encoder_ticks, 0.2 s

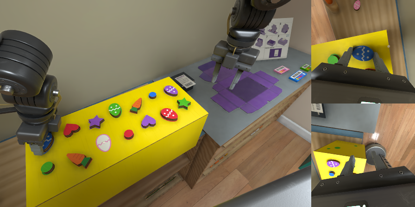R joints 142 48 -130 120 -76 29 28, 437 -365 349, 0 0 -100, -81 -59 0, 50. L joints 126 11 -124 124 -73 17 89, 444 217 271, 7 36 -93, 98 -21 0, 60. Torso joints 755. Base. Head -18 47. Camera 127 -25 670, 65 -21 -73, -31 -95 0
3663,2590,567,3409,1188,2378,2361,50,3483,2177,636,3457,1221,2245,3060,60,755,0,0,2048,1842,2581

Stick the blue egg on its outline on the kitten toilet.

3662,2589,567,3408,1189,2378,2361,50,3479,2177,635,3457,1221,2241,3061,70,755,0,0,2048,1842,2581
